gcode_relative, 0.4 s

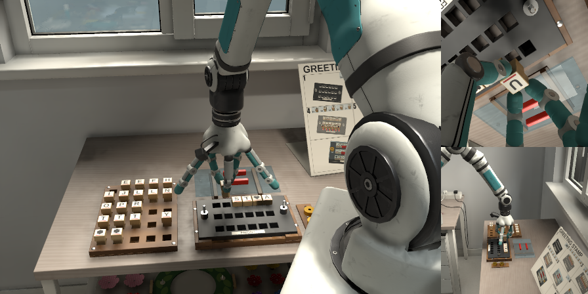R 411 -367 824, 0 1 -100, 49 -87 0, 23, tips 0 -19 147, 106 -35 135, 11 16 147, -12 17 146, -104 -34 137. Base. Camera 100 367 1350, 35 -80 -48, -92 -40 -1

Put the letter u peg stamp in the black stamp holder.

G91 G1 X-1.8 Y-1.6 Z-17.8 A0.0 B0.0 C0.0 S8.2
